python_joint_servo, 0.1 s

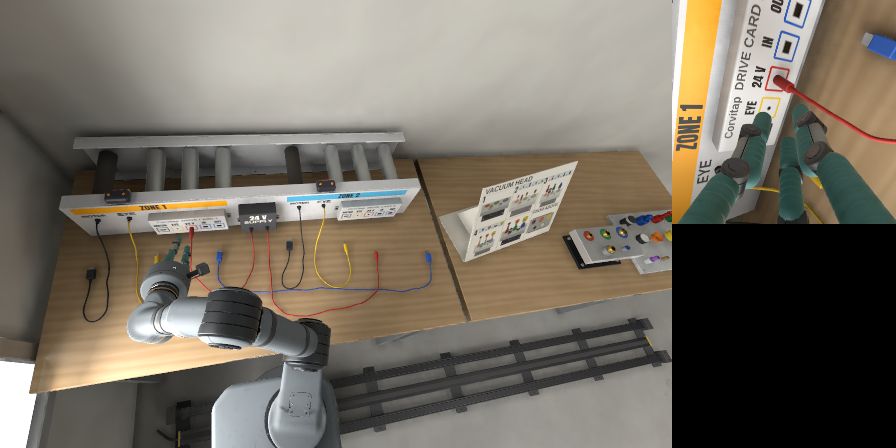R joints 14 -90 24 116 -92 64 -36, 533 277 99, 81 1 -58, -29 -86 -41, 24. Torso joints 654. Base. Camera 132 43 1004, 42 -22 -88, -17 -97 16
arm.servo_j([0.249, -1.570, 0.425, 2.029, -1.610, 1.112, -0.623])
arm.gripper.move(0.024)
torso.move(0.654)
base.move(0.000, 0.000, 0.000)

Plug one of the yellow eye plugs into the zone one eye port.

arm.servo_j([0.130, -1.556, 0.486, 1.949, -1.561, 1.193, -0.649])
